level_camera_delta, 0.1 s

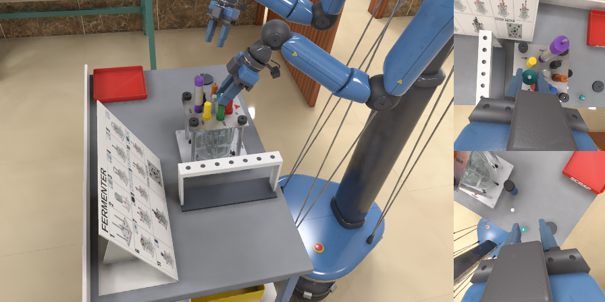R 8 731 1236, -25 90 -34, -81 0 59, 40. L 38 695 888, -53 84 -7, -13 0 99, 29. Base. Camera 959, 5 72 70, 100 -7 0

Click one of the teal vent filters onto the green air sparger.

R500500500 L500503500500500500471 B500500500
